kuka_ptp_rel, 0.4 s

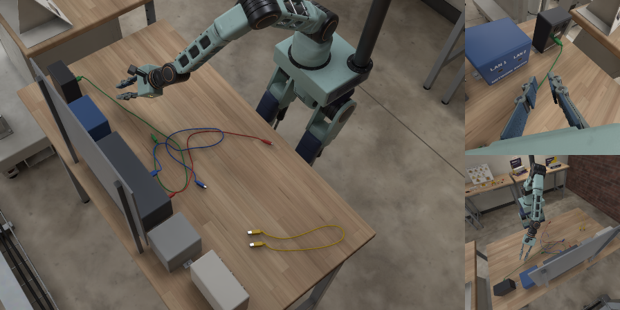R joints -10 46 -30 106 85 -16 -72, 613 -293 107, 41 -64 -65, -49 -75 43, 26. Torso joints 405. Base. Camera 1011 785 1451, -34 -41 -85, -79 61 3

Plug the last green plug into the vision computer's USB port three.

PTP_REL {A1 8.08, A2 -5.35, A3 15.86, A4 -3.66, A5 32.08, A6 -11.22, A7 -15.87}
